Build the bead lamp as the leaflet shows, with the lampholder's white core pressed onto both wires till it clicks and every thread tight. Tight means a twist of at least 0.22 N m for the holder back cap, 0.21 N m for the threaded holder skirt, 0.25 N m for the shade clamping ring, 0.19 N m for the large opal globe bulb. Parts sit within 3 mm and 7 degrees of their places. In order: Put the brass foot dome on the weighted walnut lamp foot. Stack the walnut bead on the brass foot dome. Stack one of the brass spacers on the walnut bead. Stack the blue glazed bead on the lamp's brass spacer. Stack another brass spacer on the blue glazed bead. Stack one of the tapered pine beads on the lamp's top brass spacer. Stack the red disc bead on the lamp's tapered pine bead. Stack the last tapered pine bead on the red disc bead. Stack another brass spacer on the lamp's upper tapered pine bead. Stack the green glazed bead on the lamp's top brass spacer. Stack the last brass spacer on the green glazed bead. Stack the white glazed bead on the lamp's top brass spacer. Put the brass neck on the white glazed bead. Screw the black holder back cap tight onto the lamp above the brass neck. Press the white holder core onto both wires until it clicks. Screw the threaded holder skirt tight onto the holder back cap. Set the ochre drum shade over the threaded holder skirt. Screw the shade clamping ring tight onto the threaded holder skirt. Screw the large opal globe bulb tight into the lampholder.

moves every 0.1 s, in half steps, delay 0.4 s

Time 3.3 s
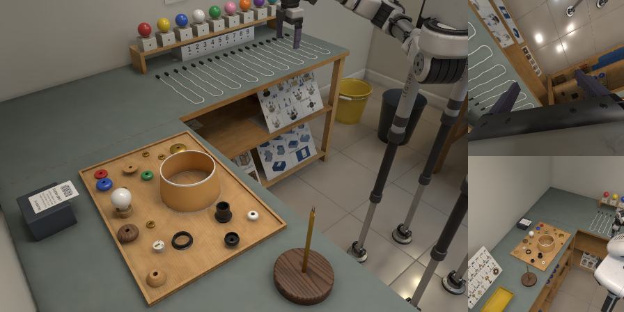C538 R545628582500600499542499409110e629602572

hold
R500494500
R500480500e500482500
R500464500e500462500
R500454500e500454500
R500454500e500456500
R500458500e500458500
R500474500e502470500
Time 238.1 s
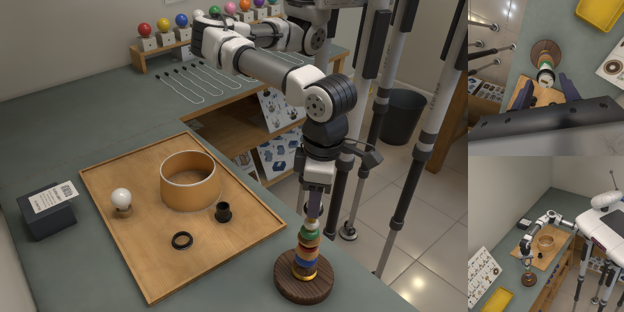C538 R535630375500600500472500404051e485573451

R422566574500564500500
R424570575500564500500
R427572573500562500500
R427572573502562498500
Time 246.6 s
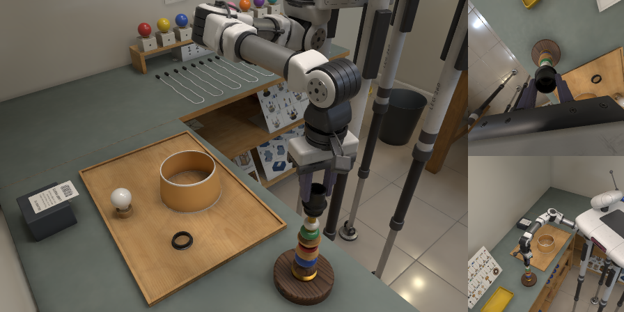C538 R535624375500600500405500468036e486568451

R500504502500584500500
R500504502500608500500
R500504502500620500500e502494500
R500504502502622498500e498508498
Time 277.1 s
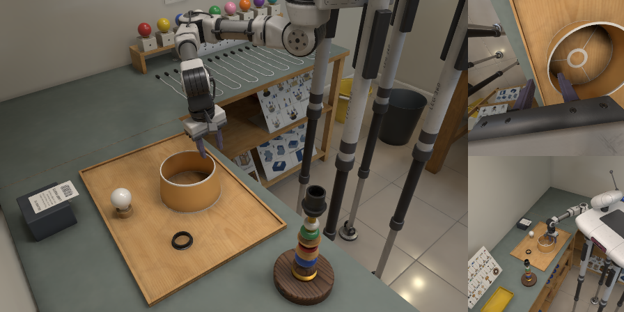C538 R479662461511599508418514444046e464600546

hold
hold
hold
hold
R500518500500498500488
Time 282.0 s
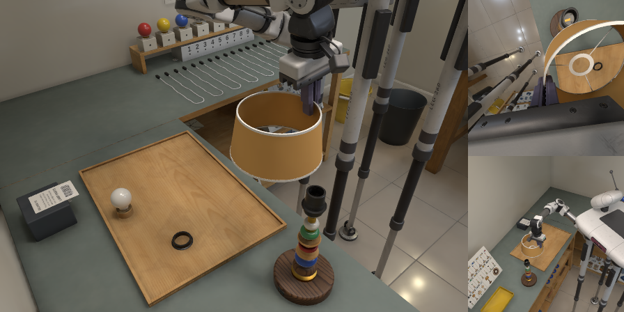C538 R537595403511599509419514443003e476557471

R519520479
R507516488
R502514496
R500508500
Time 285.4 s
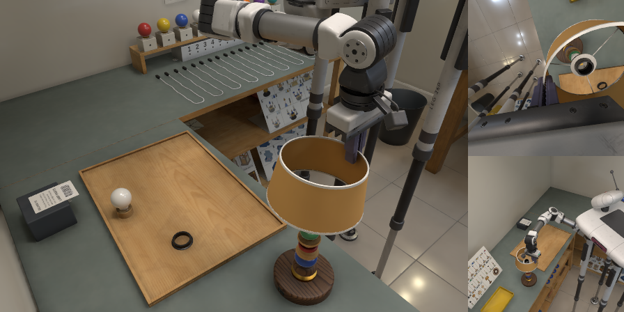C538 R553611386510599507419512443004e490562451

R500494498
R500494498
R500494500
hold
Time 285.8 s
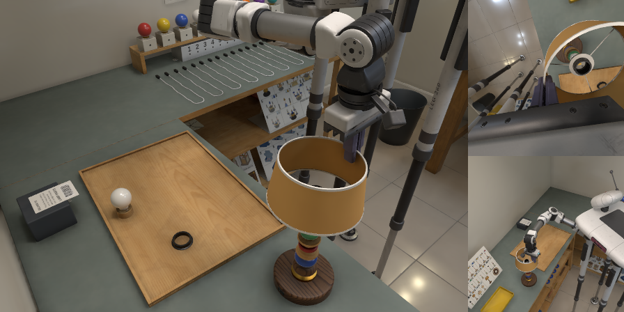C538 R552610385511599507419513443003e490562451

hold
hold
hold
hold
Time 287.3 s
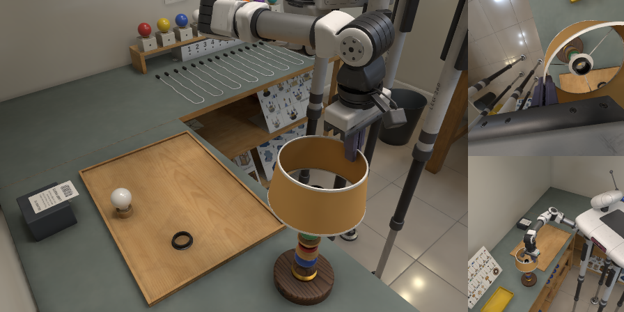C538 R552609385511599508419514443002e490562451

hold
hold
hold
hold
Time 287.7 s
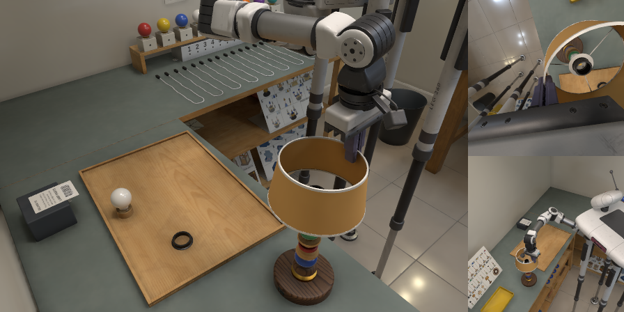C538 R553610385511599507419513443002e490562450

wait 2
R498500498
hold
R498500500
hold
R500502500
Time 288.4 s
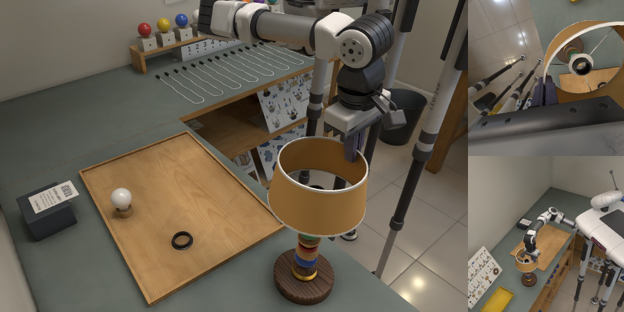C538 R552609385511599508419514443002e490562450

hold
R500504500
R500506500
R500508500
R500508500
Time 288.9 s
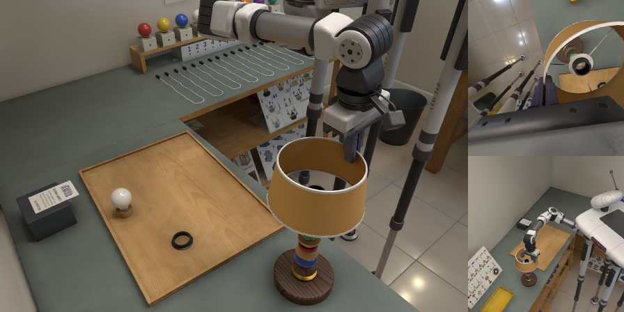C538 R552610385511599508419514443002e490563450

R500508500
R500508500
R500506500
R500504500
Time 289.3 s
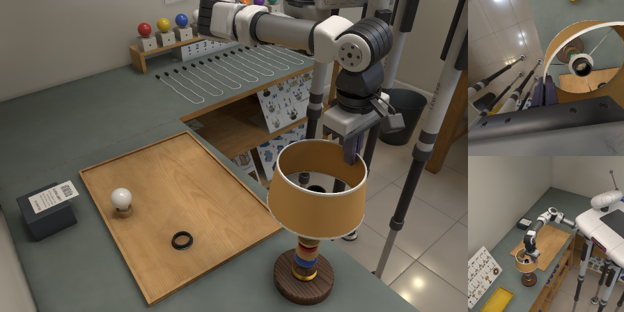C538 R552611385511599508419514443002e490563450

hold
hold
R500502500500500500540
R500502500500500500540
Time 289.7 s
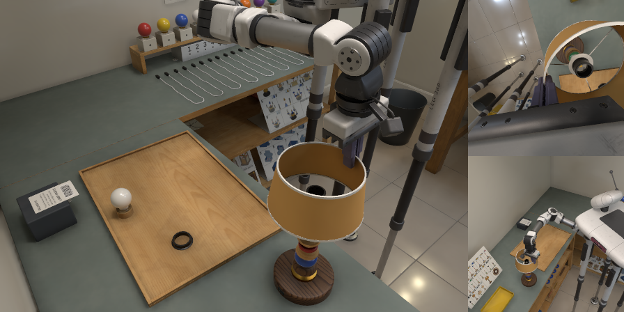C538 R552613385511599508419514443002e489564450

R500502500500500500540
R500500500500500500540
R500500500500500500538
hold
hold
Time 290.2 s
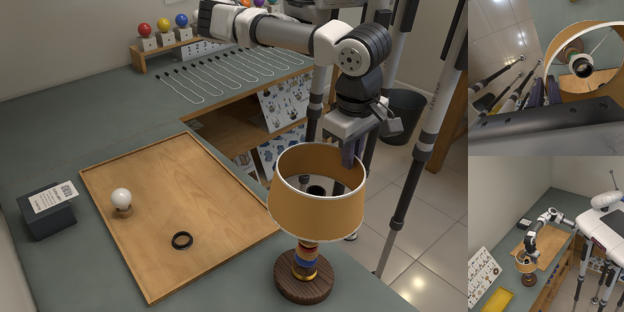C538 R552613385511599508419513443018e489564450

hold
hold
hold
R498494500
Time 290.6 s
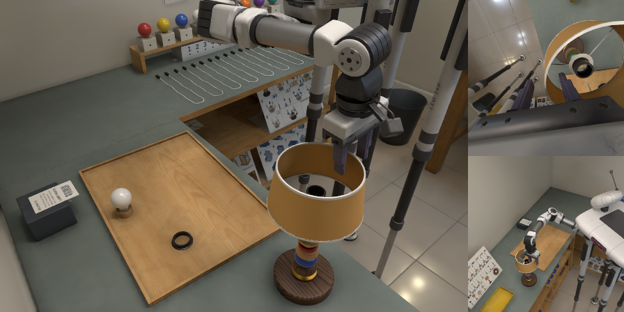C538 R552613385511599508419513443063e489564450

R492472500
R476450501500504500500
R442440507500512502500
R409444514498520504500
R389454519498524504500
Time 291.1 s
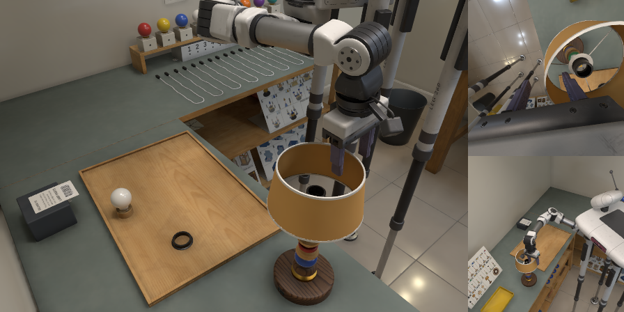C538 R552611385511599508419514443063e489563451

R383468523498526504500
R381488522498526504500
R381508522498526506500
R385532523500526506500
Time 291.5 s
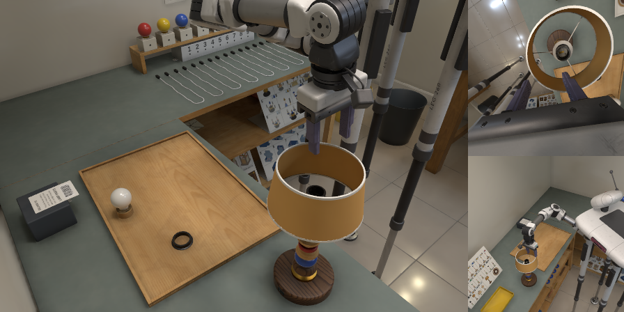C538 R535599387510599505412511454063e483557461

R391552523500524506500
R399570519500522504500
R407580518500522504500
R415588516500520504500
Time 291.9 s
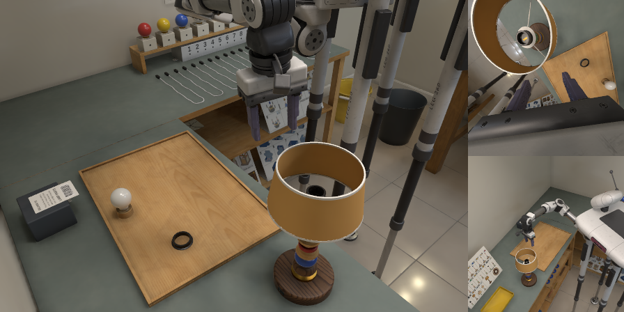C538 R512599391508600502405508469063e476557471

R421594514500518504500
R427600515500516504500
R431602515500514504500
R433604513498514504500
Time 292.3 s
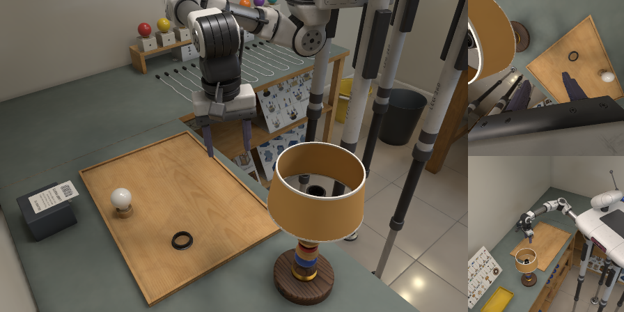C538 R489616396505600501401505487063e467565484

R435606511498514504500
R441608511500514504500
R447610510500512502500
R458614508500510502500
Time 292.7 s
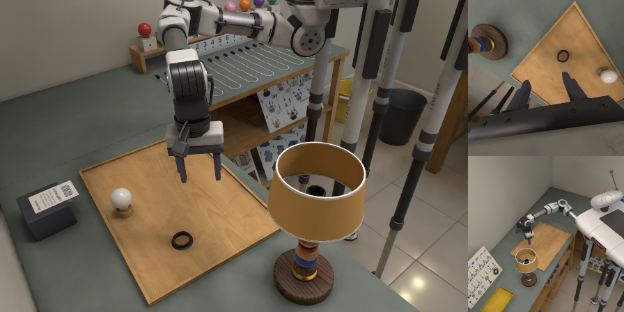C538 R474638399502600500400502498063e462575489

R468612507500508502500
R484594503
R494572502
R500548500
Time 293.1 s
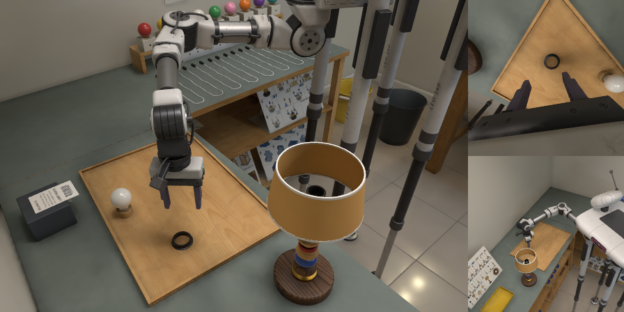C538 R463662401501600500400501507063e460586490

R500530500
R500518500
R500510500
R500504500
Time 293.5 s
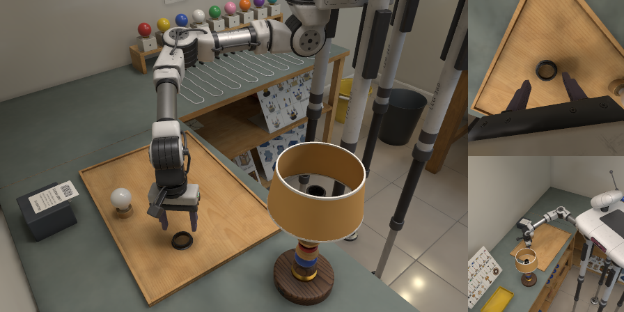C538 R461678402500600500400500509063e460594489

hold
hold
hold
hold
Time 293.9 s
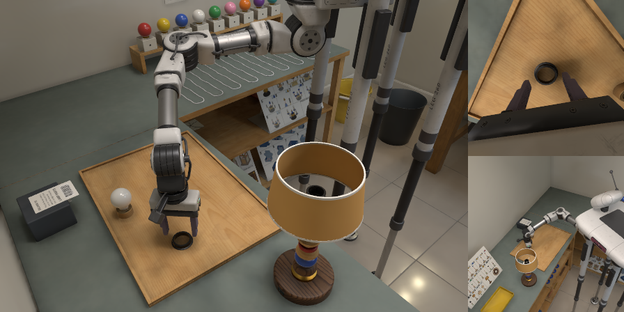C538 R461681402500600500400500509063e460596489

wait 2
R500514500
R500528500
R500530500
R500524500
R498516500
R500512500
hold
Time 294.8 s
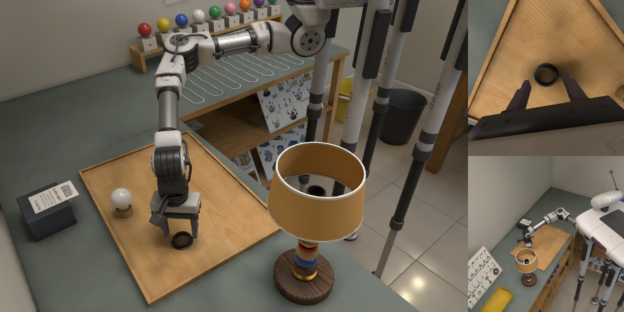C538 R461684402500600500400500509063e460598488

hold
hold
R498500500500500500478
hold
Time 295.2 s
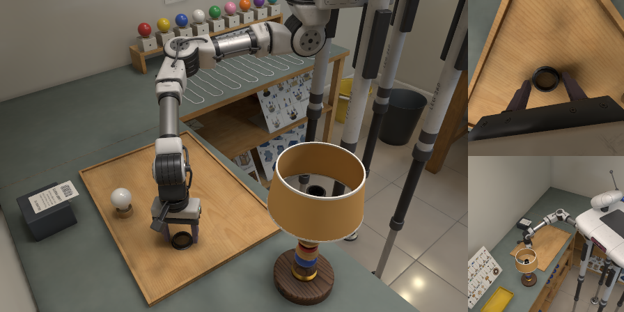C538 R461688402500600500400500509063e461600488

hold
hold
hold
hold
R504490498
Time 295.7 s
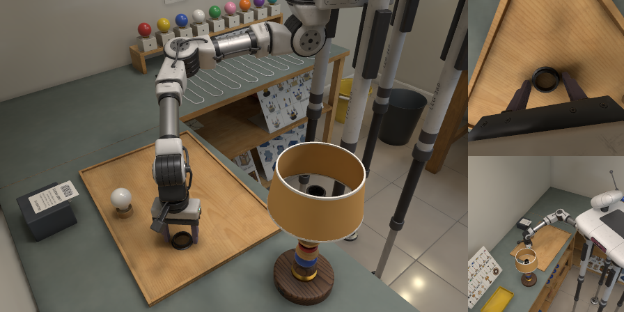C538 R461688402500600500400500509053e461600488

R508470494500500500490
R517440487
R529412477
R537396470
R542390466
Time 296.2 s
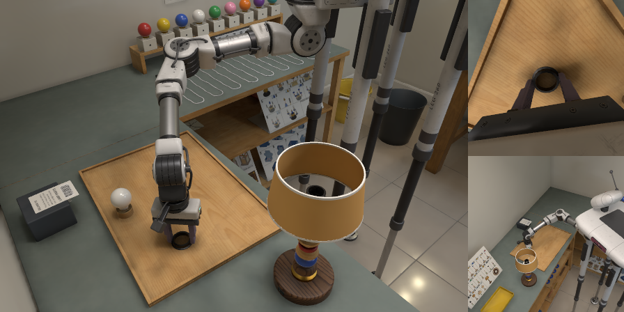C538 R461687402500600500400500509049e461599487

R544388466
R544388466
R544388466
R544388466
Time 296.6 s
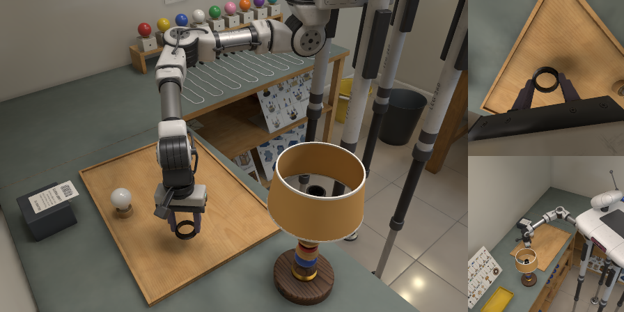C538 R468668397500600500400500509049e462588484

R546388466
R548390466
R554394466
R560396467
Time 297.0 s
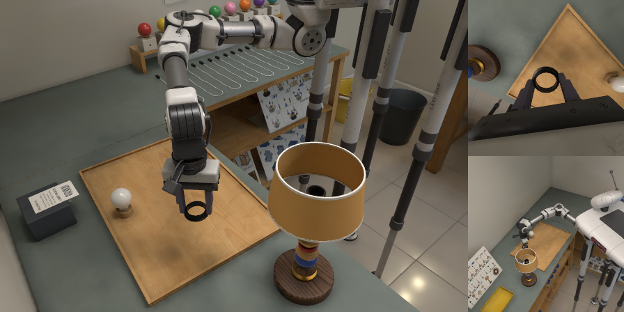C538 R477644389500600500400500509049e466576478

R568400467
R574406469
R585416474
R597430478
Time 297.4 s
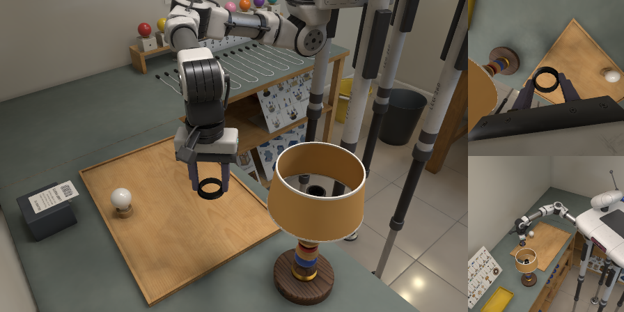C538 R486623383500600500400500509049e471568472

R609450483
R619474488
R613510491
R594552492
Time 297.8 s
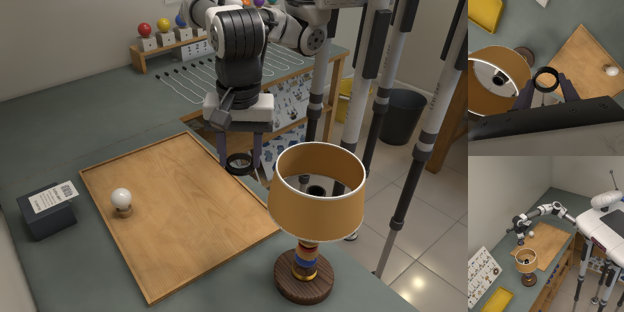C538 R504601376500600500400500509049e483557461

R562578493
R528580497
R508564500
R500542500
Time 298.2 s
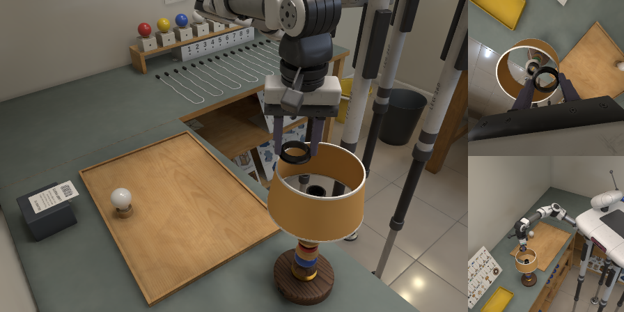C538 R528599373499600500400499509049e491555453

R500526500
R500516500
R500508500
hold
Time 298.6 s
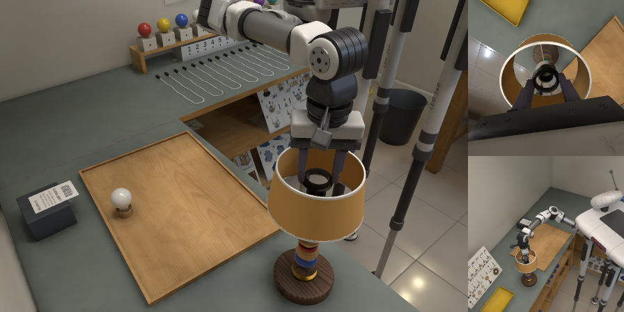C538 R534614373500600500400500509049e490561451

hold
hold
hold
hold
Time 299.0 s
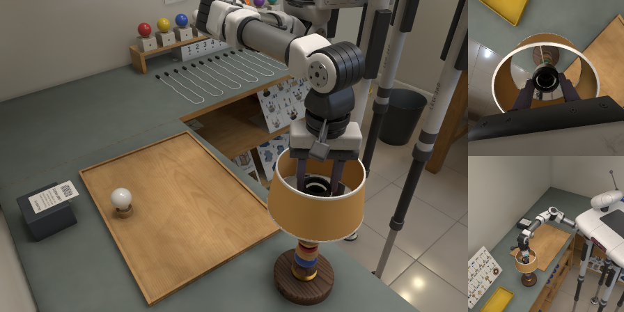C538 R534617373500600500400500509049e489562451

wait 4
R502502504
R504504506
R504506508
R502508510
R502510508
R502514504
R500518502
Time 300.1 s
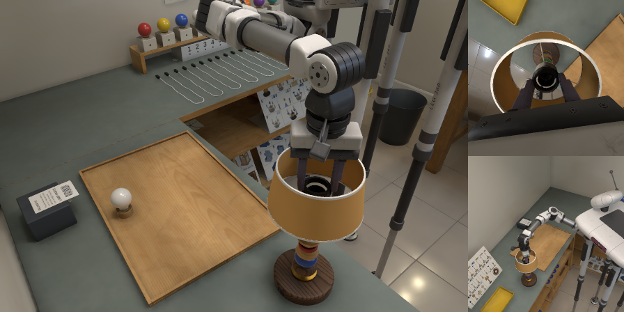C538 R535618374500600500400500509049e489562452

R500522500
R500524500
R500524500
R500520500
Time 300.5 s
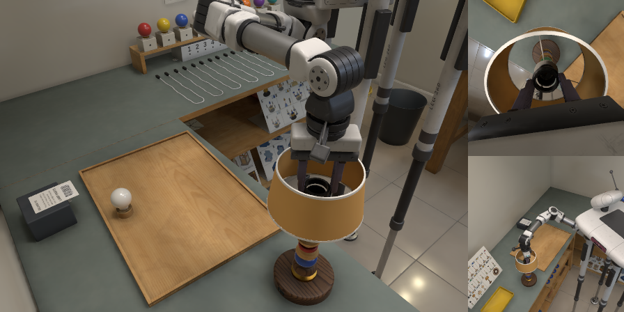C538 R535620375500600500400500509049e488562452

R500514500
hold
hold
R500506502500526498500
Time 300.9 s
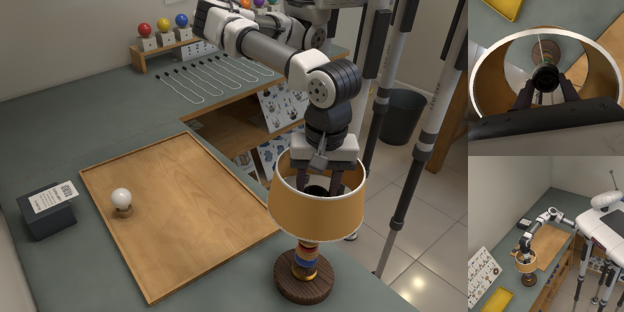C538 R535625375500600500400500509049e487564452

R500506502500556498500
R500506500502586498500e500502500
R500506500502608498500e496512498
R500506500500620498500
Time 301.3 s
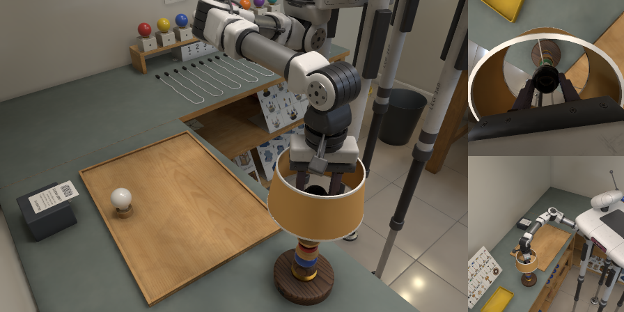C538 R535625375500600500401500511049e487565452

R500506500500622498500e498502502
R500506500500622498500e496510500
R500506500500622498500
R500506500500620498500
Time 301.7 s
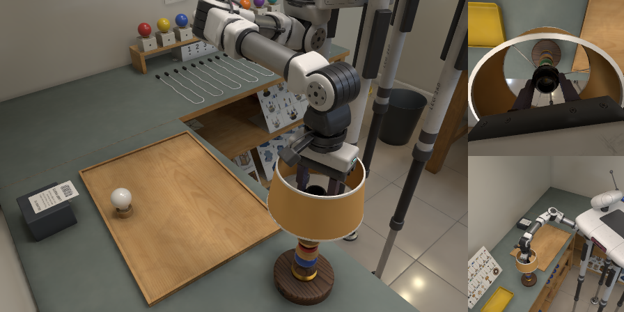C538 R535625375500600500437500577049e487564452

R500506500500614498500
R500506500500592500500
R500506500500566500500
R500506498500538500500
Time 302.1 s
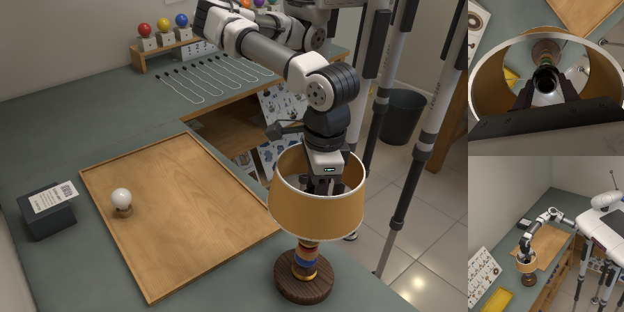C538 R535626375500600500519500598049e488563452

hold
hold
hold
R500500498
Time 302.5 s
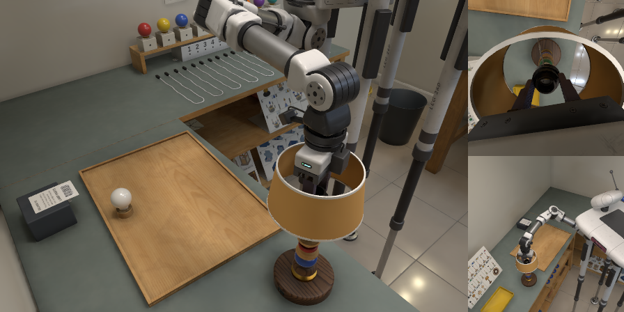C538 R535626375500600500564500577049e489559453

hold
hold
hold
R500500500500500500500
hold
hold
hold
R500500500500500500510
R500500500500500500508
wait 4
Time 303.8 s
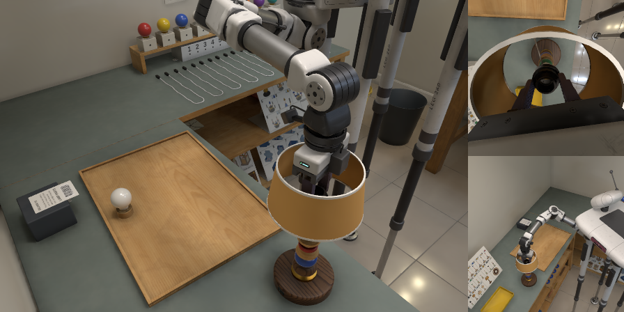C538 R535626375500600500565500576049e489559453

R500500500500494500500
R500504498500472500500
R500506498498446500500
R500504500498418500500
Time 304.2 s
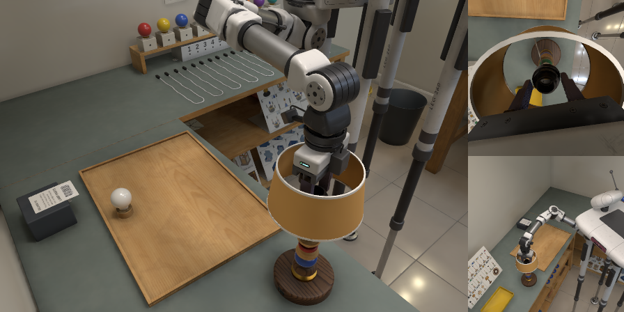C538 R535626375500600500565500576057e489559453

R500500500500398502500
R500500500500390502500
R500500498500386500500
R498500500500386500500
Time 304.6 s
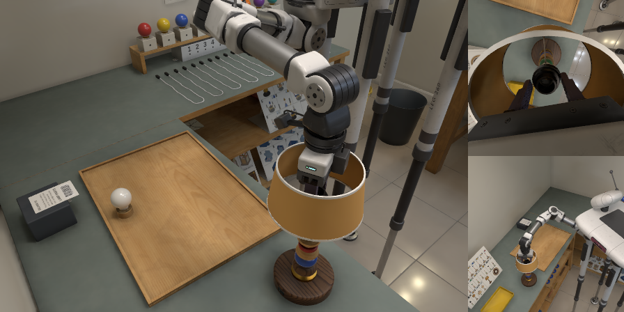C538 R535626375500600500533500594057e488562453

R500500500500386502500
R500500500500386502500
R502500498500386502500
R500500500500386500500
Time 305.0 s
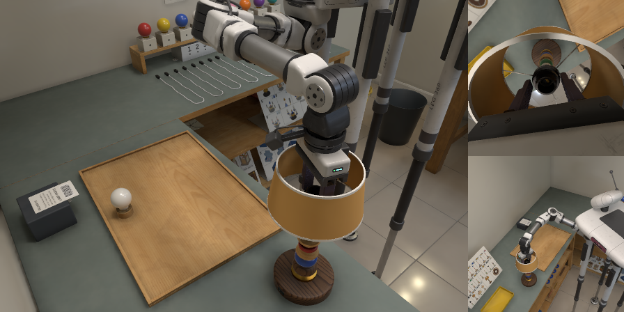C538 R535626375501600500453500588057e487567452

R500502500500386500500
R500500500498386500500
R502500500500386502500
R500500500500386502500
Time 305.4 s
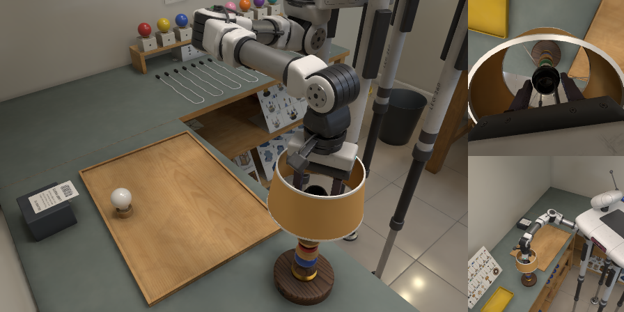C538 R535626375500600500406500534057e486570451

R500500500500386500500
R500500500500386500500
R500500500500386502500
R502500500500386502500
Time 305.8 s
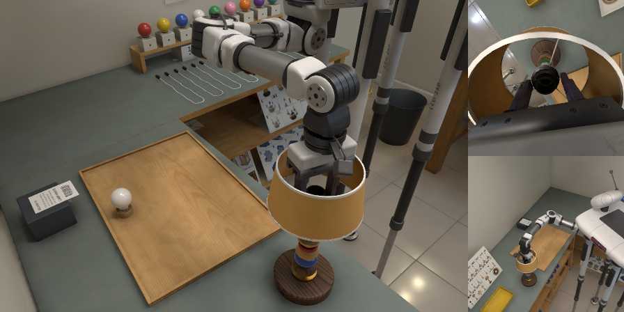C538 R535626375500600500417500444057e485574450

R500500500500386500500
R500500500500386500500e496520500
R500500500500386500500
R500500502500386502500
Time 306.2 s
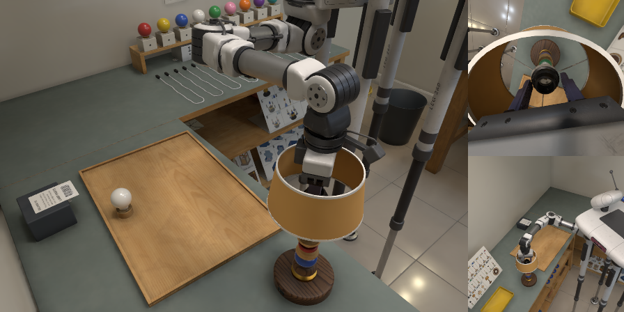C538 R535626375500600500486500401057e485577449

R500500500500386502500
R500500500500386502500
R500500500500386500500
R500500500500388500500
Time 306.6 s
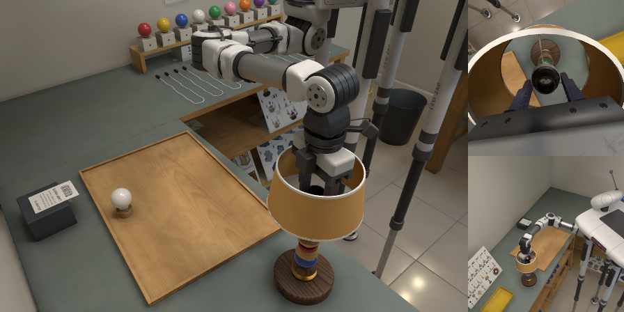C538 R535626375500600500556500417057e485580449

R498500500500398502500
R500500500500420502500
R500500500500444500500
R500500500500470500500
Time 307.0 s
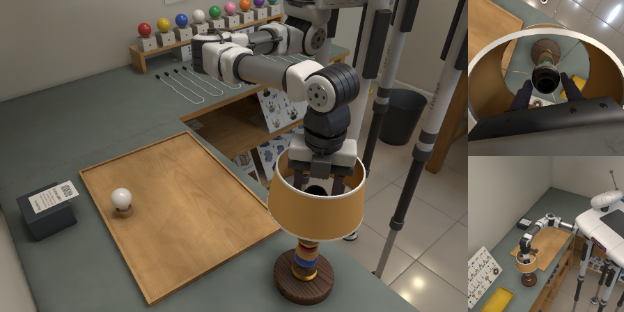C538 R535626375500600500599500486057e485582449

hold
hold
R500500500500500500485
hold
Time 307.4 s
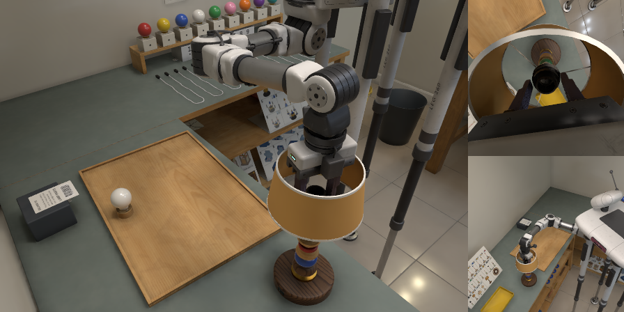C538 R535626375500600500592500539057e485583448

hold
hold
hold
R498500500500516500500
R500500500500540500500
